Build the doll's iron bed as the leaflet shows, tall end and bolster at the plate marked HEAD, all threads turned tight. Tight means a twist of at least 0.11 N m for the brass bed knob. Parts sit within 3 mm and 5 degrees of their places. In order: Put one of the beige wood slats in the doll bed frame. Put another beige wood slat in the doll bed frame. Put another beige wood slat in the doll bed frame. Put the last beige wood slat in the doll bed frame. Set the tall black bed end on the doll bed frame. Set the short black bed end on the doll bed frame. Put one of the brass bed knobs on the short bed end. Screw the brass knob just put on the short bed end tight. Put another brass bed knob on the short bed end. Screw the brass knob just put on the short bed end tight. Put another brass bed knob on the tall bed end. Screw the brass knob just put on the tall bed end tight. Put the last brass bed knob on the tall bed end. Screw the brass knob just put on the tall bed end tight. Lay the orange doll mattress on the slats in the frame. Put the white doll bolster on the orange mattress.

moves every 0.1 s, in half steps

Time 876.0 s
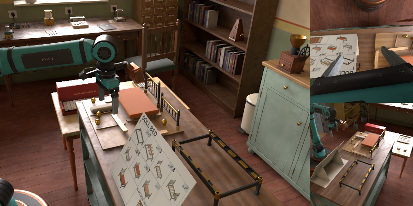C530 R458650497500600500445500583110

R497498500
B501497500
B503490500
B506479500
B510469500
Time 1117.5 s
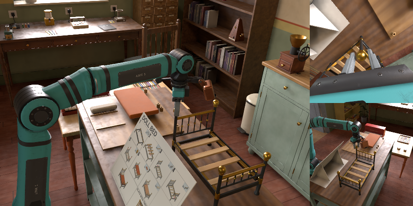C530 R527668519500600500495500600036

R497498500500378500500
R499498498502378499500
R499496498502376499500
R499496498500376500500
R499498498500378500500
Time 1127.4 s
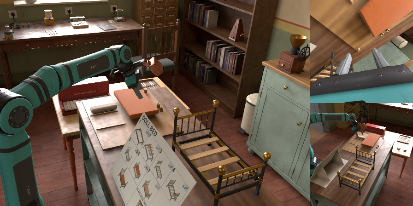C530 R486672567540589520490482598060

R453534550477438472500
R453538550475438471500
R454540552473440471500
R454544552471440469500
R453544553470440468500
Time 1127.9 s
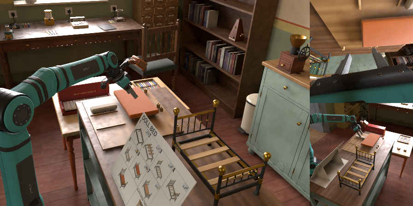C530 R475681580550583524444510582060

R453546550469442469500
R453544550467444467500
R454546552466444469500
R454544552464446467500
R454546552463446468500
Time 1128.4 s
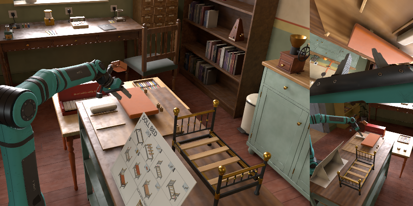C530 R465692592559576528422546542060

R453544550462448467500
R454546552460448465500
R459548553459450467500
R469548553460456468500
R482546550464462470500
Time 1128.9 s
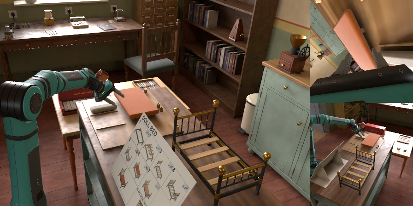C530 R455703604567568530431572492060

R497538539475472479500
R508526525485484489500
R509510511
hold
R502496499
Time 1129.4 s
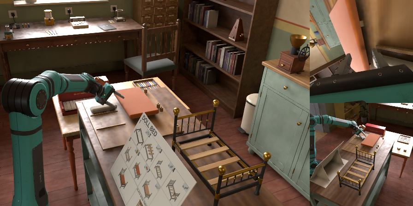C530 R455709610570564531441577474060

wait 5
R499496496
hold
hold
R500496497
hold
hold
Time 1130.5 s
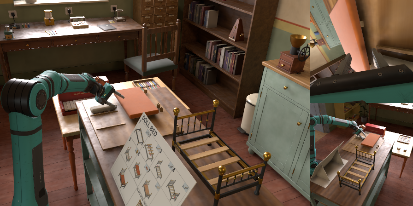C530 R456709610570564531441576474060

R508504501
R517510504
R525520508
R530522511
R532518513
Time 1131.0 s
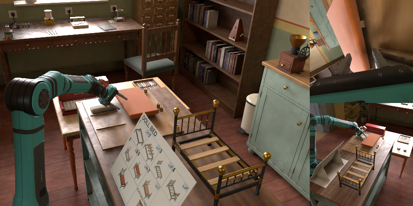C530 R460713612570565531441576474060

R532510513
R528504508
R522500508
R514498504
hold
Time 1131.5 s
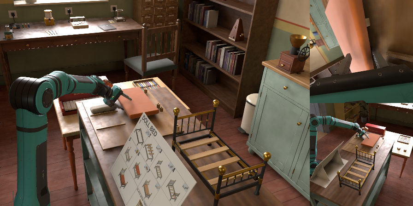C530 R466714615570565531441576474060

hold
hold
hold
R500498497502498499460
R500498497502498499460
R500496497500500500460
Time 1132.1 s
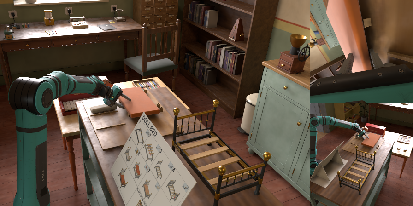C530 R466714614571563532442578474046

R499500498498500501490
R499502498500500503490
R500502497500500503490
hold
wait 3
R499488498
